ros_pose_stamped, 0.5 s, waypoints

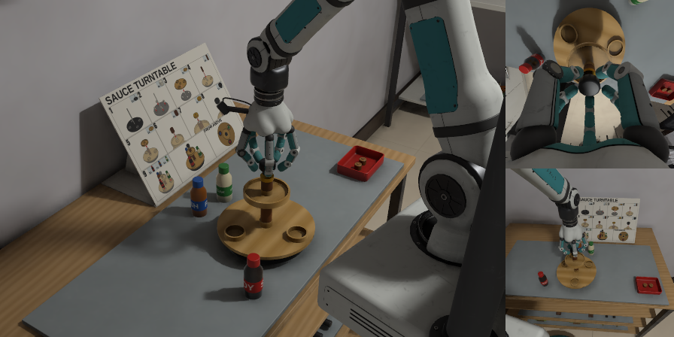R 519 -39 218, 0 0 -100, -41 -91 0, 43, tips 0 -30 146, 27 -9 146, 18 24 146, -17 24 147, -28 -9 146. Base. Camera -256 758 931, 60 -58 -55, -69 -72 0
pose: {position: {x: 0.5190, y: -0.0388, z: 0.2177}, orientation: {x: 0.978, y: -0.209, z: 0.001, w: 0.001}}
gripper: {position: 0.0432}
thumb: {thumb_x: 0.0000, thumb_y: -0.0297, thumb_z: 0.1463}
index: {index_x: 0.0274, index_y: -0.0089, index_z: 0.1462}
middle: {middle_x: 0.0175, middle_y: 0.0238, middle_z: 0.1463}
ring: {ring_x: -0.0175, ring_y: 0.0239, ring_z: 0.1465}
little: {little_x: -0.0278, little_y: -0.0093, little_z: 0.1462}
base: {forward: 0.0000, left: 0.0000, turn_left: 0.000}

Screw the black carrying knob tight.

pose: {position: {x: 0.5186, y: -0.0391, z: 0.2171}, orientation: {x: 0.954, y: 0.301, z: -0.002, w: -0.001}}
gripper: {position: 0.0420}
thumb: {thumb_x: 0.0000, thumb_y: -0.0293, thumb_z: 0.1462}
index: {index_x: 0.0284, index_y: -0.0090, index_z: 0.1457}
middle: {middle_x: 0.0178, middle_y: 0.0236, middle_z: 0.1462}
ring: {ring_x: -0.0171, ring_y: 0.0234, ring_z: 0.1474}
little: {little_x: -0.0278, little_y: -0.0094, little_z: 0.1461}
base: {forward: -0.0001, left: -0.0002, turn_left: 0.000}
